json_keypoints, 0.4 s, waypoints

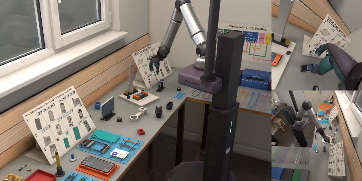R 548 -110 171, 2 -13 -99, 97 -26 5, 54, tips 15 12 124, 23 81 125, 6 82 125, -10 40 66, -22 39 60. Base. Camera -903 1640 1053, 62 -66 -42, -73 -68 -1
{"arm": {"points": [546.2, -94.3, 289.7, 512.6, -100.2, 168.8, 584.3, -119.2, 172.6], "thumb": [15.2, 12.1, 124.2], "index": [23.5, 81.2, 125.1], "middle": [6.4, 81.7, 125.2], "ring": [-9.8, 40.3, 65.9], "little": [-21.6, 39.1, 59.6]}, "base": [0.0, 0.0, 0.000]}

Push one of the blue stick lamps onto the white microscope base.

{"arm": {"points": [533.4, -150.0, 223.4, 497.7, -141.2, 103.3, 569.6, -160.6, 103.6], "thumb": [15.4, 11.8, 124.2], "index": [24.2, 81.6, 125.1], "middle": [6.3, 81.2, 125.9], "ring": [-9.8, 40.3, 66.6], "little": [-20.5, 39.1, 59.6]}, "base": [-0.1, 0.0, 0.000]}
